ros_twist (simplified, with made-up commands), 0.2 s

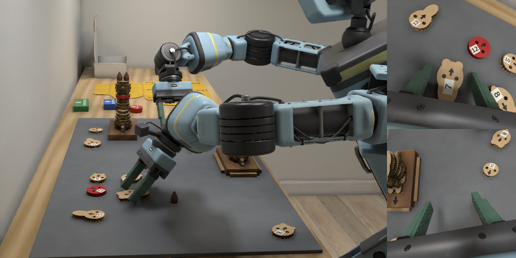R 596 -49 104, -28 50 -82, 87 50 0, 70. L 624 270 26, 52 35 -78, 56 -83 0, 66. Base. Camera 272 1290 515, 19 -94 -30, -98 -21 4

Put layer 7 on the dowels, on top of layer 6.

right_twist: {linear: {x: 0.000, y: 0.000, z: 0.000}, angular: {x: 0.00, y: 0.00, z: 0.00}}
right_gripper: {position: 0.070}
left_twist: {linear: {x: 0.002, y: 0.001, z: 0.000}, angular: {x: 0.00, y: 0.00, z: 0.00}}
left_gripper: {position: 0.035}
cmd_vel: {linear: {x: 0.000, y: 0.000}, angular: {z: 0.00}}
